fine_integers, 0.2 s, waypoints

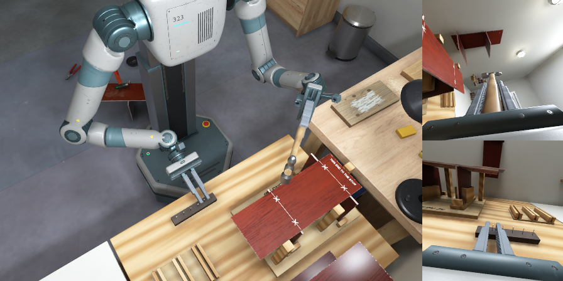R 515 -200 834, 97 1 -23, 1 -100 -2, 18. L 584 110 1138, 57 -79 24, -18 17 97, 32. Base. Camera 897 -455 1987, -43 31 -85, 54 84 3
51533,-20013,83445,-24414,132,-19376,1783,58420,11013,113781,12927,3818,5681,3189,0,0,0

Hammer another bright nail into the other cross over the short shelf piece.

51512,-20019,83446,-24344,123,-19474,1483,58364,10983,113971,12724,3751,5717,2170,-3,3,1
